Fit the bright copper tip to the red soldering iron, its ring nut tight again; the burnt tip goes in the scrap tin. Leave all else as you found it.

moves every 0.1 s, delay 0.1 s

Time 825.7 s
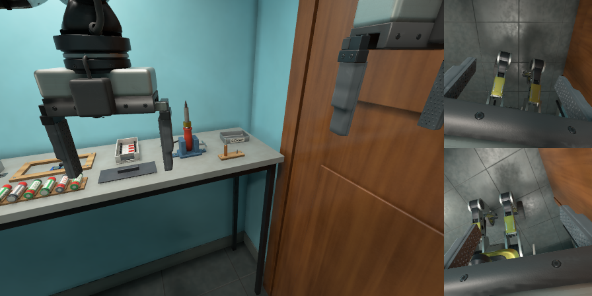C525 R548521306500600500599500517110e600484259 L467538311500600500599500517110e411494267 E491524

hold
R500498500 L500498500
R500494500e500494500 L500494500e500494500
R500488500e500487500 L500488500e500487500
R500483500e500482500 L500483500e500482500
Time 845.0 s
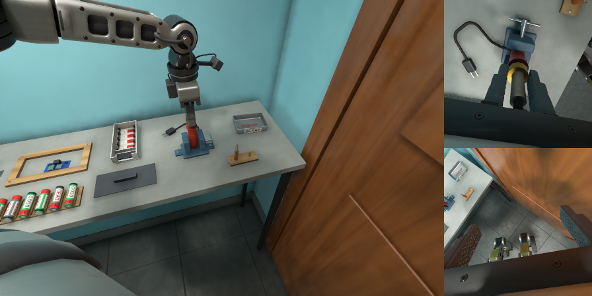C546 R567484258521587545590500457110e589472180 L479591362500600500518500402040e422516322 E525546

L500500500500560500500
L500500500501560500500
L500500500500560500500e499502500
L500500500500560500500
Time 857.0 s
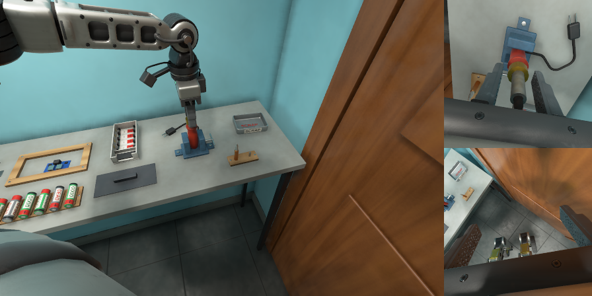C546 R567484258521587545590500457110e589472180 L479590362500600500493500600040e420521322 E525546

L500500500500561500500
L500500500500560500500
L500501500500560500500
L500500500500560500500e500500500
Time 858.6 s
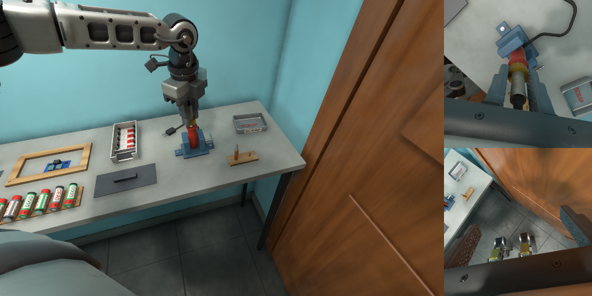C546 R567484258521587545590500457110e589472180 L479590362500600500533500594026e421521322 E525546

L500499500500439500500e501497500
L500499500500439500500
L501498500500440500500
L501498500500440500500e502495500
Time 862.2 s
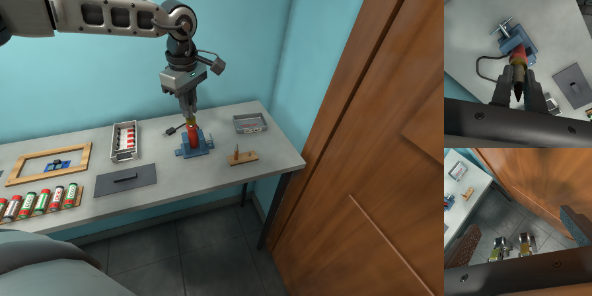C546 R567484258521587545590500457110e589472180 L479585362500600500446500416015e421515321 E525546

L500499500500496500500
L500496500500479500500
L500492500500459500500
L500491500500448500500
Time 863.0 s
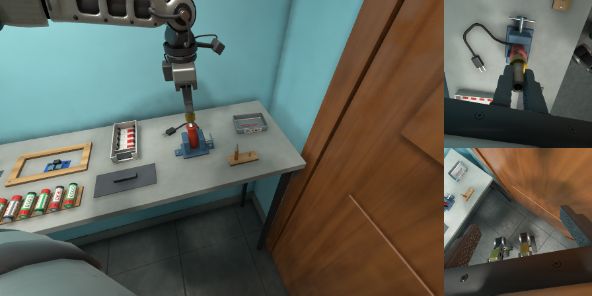C546 R567484258521587545590500457110e589472180 L479578362500600500523500403015e421510319 E525546

L500463500500516500500
L501461500500519500500
L506464499500519500500
L524478496500513500500
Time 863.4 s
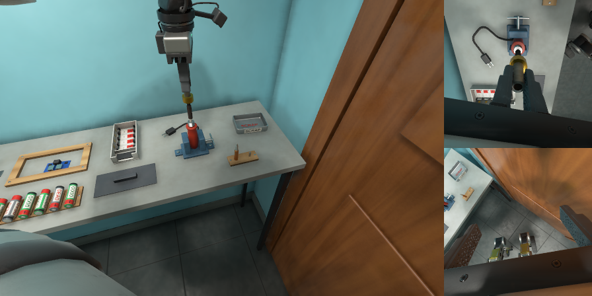C546 R567484258521587545590500457110e589472180 L479562362500600500500500400015e422506318 E525546

L542495492500507500500
L547515491e536496511
L545529492500501500500
L540538493
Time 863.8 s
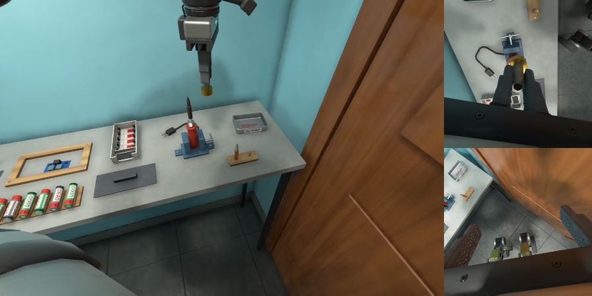C546 R567484258521587545590500457110e589472180 L496562358500600500490500401015e436504323 E525546

L538542494
L537542494
L536540493500501499500
L531535494
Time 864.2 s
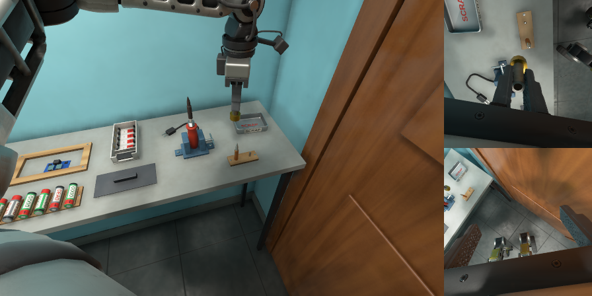C546 R567484258521587545590500457110e589472180 L513580356500600500490500401015e451512327 E525546

L525528495
L514515498
L504504499
L500500500500500500500
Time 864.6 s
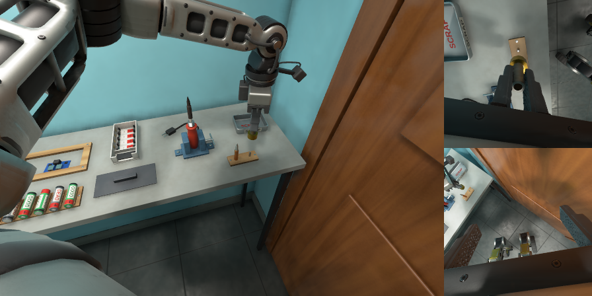C546 R567484258521587545590500457110e589472180 L522590354500600500489500401015e457516327 E525546

hold
hold
hold
L499510499
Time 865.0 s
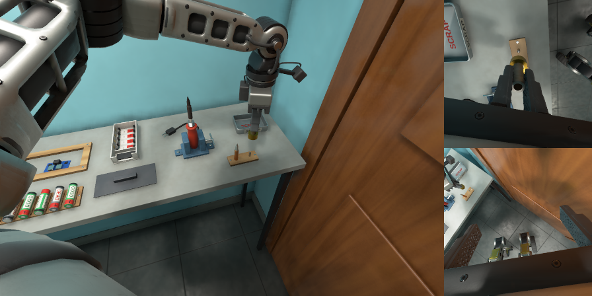C546 R567484258521587545590500457110e589472180 L522590354500600500489500401015e457516327 E525546

L499521499
L500531499
L500533499
L500530500
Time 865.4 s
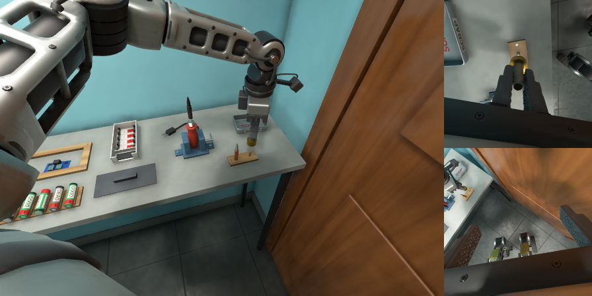C546 R567484258521587545590500457110e589472180 L522600354500600500489500401015e459522328 E525546

L500525500
L500519500
L499514500
L500507500
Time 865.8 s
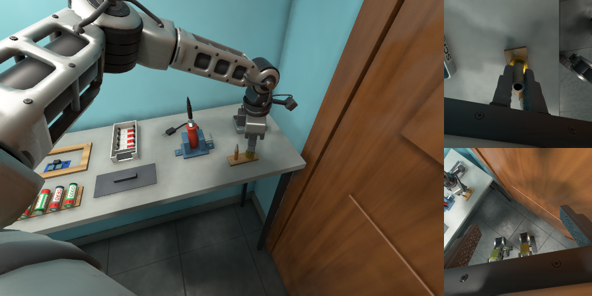C546 R567484258521587545590500457110e589472180 L521610354500600500489500401015e460526329 E525546

hold
L500500500
hold
L500500500500500500513
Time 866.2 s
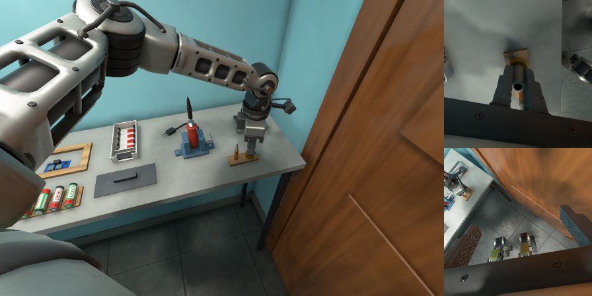C546 R567484258521587545590500457110e589472180 L521611354500600500489500401015e460527329 E525546

hold
hold
hold
L500498500
L500486500
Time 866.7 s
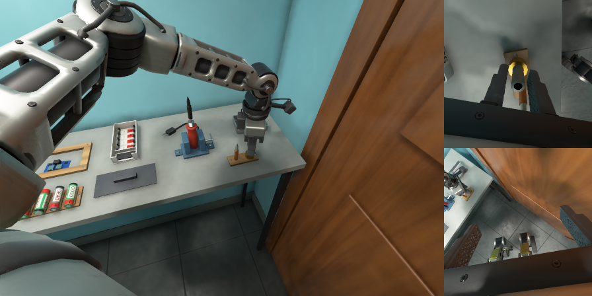C546 R567484258521587545590500457110e589472180 L521611354500600500489500401028e460527329 E525546

L500471500
L498457500
L493450501e488472497
L482452504e479470495
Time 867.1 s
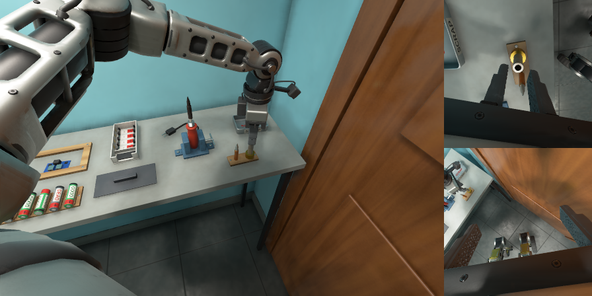C546 R567484258521587545590500457110e589472180 L520594354500600500489500401028e456517328 E525546

L470457506e470476495
L461463507
L457466508
L456467509
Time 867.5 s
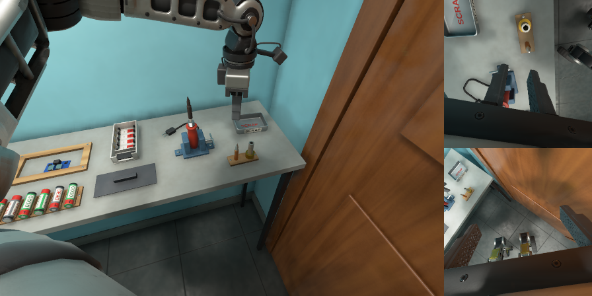C546 R567484258521587545590500457110e589472180 L505577357501600500489500401028e441509325 E525546

L456469509
L453480509
L452494509
L463513507
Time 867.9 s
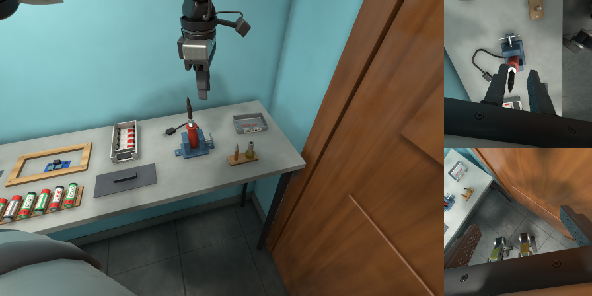C546 R567484258521587545590500457110e589472180 L485568360501600500489500401028e425508320 E525546

L479528505
L492535502
L498531500
L499519500
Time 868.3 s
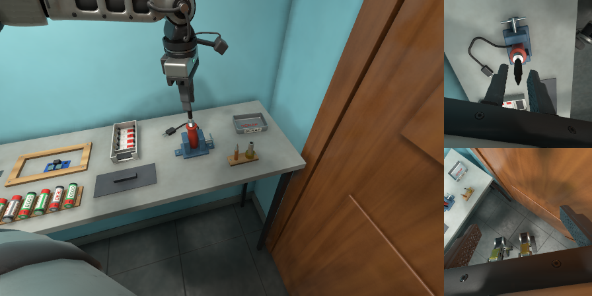C546 R567484258521587545590500457110e589472180 L479581362500600500489500401028e421513320 E525546

hold
hold
hold
hold
L501500500500500500472
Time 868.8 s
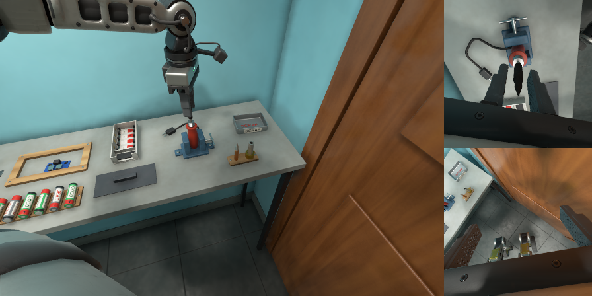C546 R567484258521587545590500457110e589472180 L479583362500600500489500401028e421514321 E525546

hold
hold
L500500500
L500498500
L500488500e500492498
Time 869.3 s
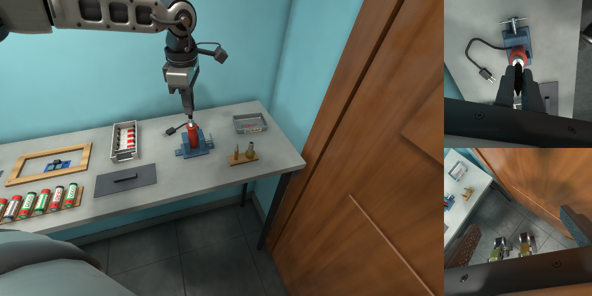C546 R567484258521587545590500457110e589472180 L479583362500600500489500401011e421514321 E525546

L501476500
L506466503
L513464508
L528478518502500498500
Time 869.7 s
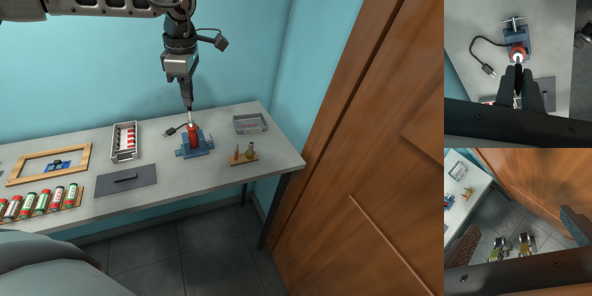C546 R567484258521587545590500457110e589472180 L481572363500600500489500401011e424509320 E525546

L538500525502500497500
L541518527504500494500
L540527526506500490500
L537531524508500488500
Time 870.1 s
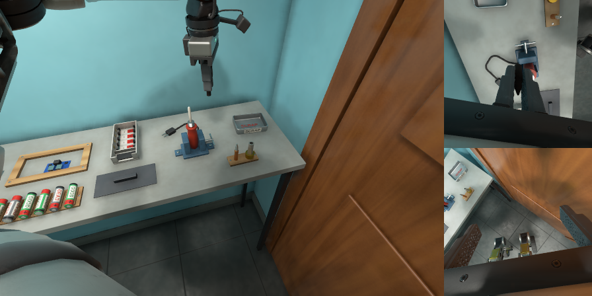C546 R567484258521587545590500457110e589472180 L496573373506600504489504401011e438512326 E525546

L537532524508500487500
L537533524509500487500
L537533524509500487500
L537532524508500487500
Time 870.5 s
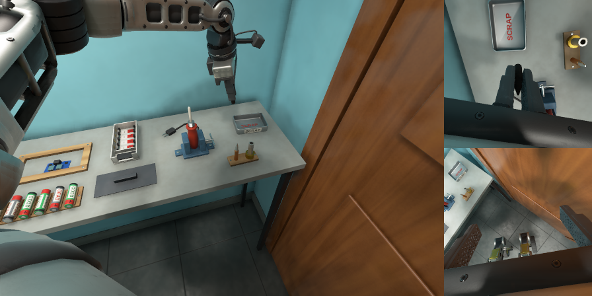C546 R567484258521587545590500457110e589472180 L512587383524596515491518402011e446522329 E525546

L536531524508500488500
L531527521508500489500
L524521516506500491500
L513512509504500495500
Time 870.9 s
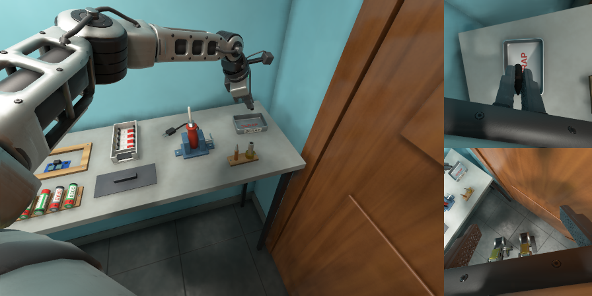C546 R567484258521587545590500457110e589472180 L526599392540588525495529404011e456534329 E525546

hold
hold
hold
L499508500
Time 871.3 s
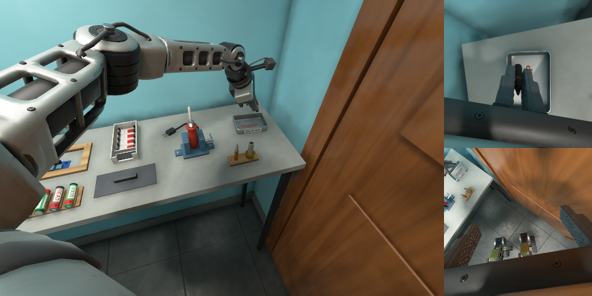C546 R567484258521587545590500457110e589472180 L529601394542587527496531405011e457535329 E525546

L498516500
L498520499
L499519500
L500518500
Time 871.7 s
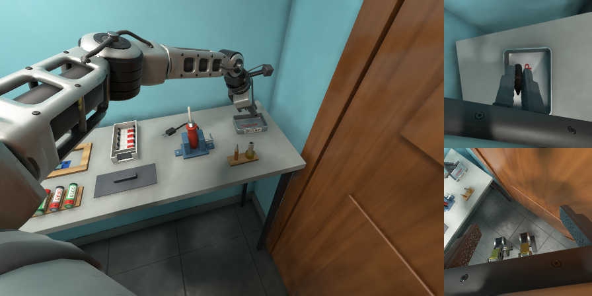C546 R567484258521587545590500457110e589472180 L528607394542587527496531405011e457538329 E525546

L500516499
L500509500
L500503500
hold
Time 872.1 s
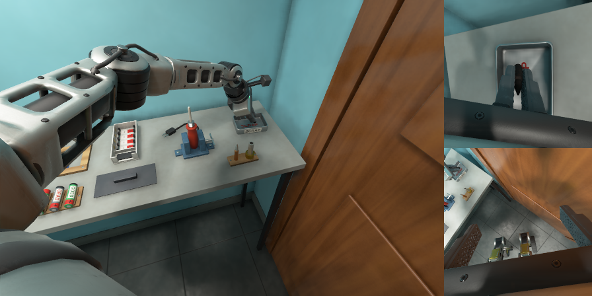C546 R567484258521587545590500457110e589472180 L528613394542587527496531405011e459542328 E525546

hold
L500500500500499500517
hold
L500500500500500500500
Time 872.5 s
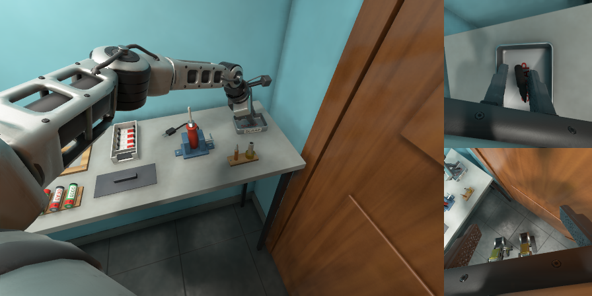C546 R567484258521587545590500457110e589472180 L528613393542587527496531405028e459542328 E525546

hold
L496494498
L489484493
L484477485498500503500
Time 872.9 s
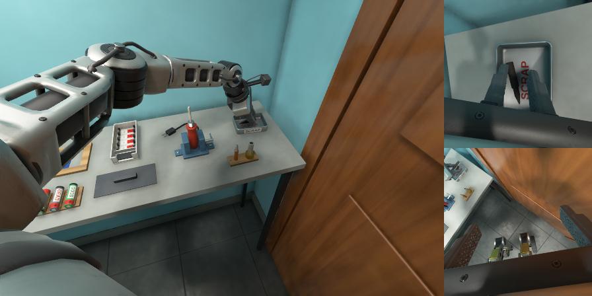C546 R567484258521587545590500457110e589472180 L526610392542587527496531405028e454539329 E525546

Re499500500 L482477476496500507500e479468502
L484480470493500511500
L486484466490500514500
L488487464489500516500
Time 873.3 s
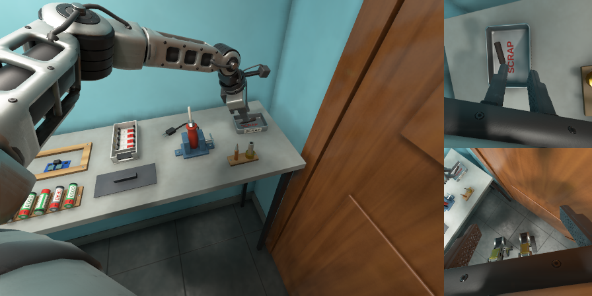C546 R567484258521587545590500457110e589472180 L520602382532593521493524403028e448529329 E525546

L489488463489500517500
L489489460489501517500
L488492456490501516500
L488496455492500512500
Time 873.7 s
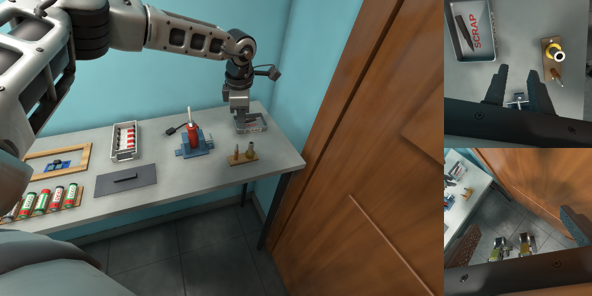C546 R567484258521587545590500457110e589472180 L514597366508599506489506401028e450520329 E525546

L490502459
L493504471498500502500
L497503487
hold
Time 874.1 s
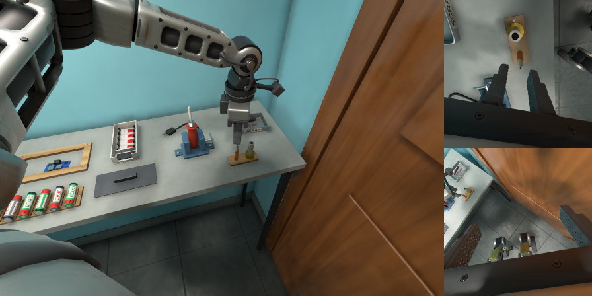C546 R567484258521587545590500457110e589472180 L511597351500600500489500401028e447516328 E525546

hold
hold
L501509499
L501518499
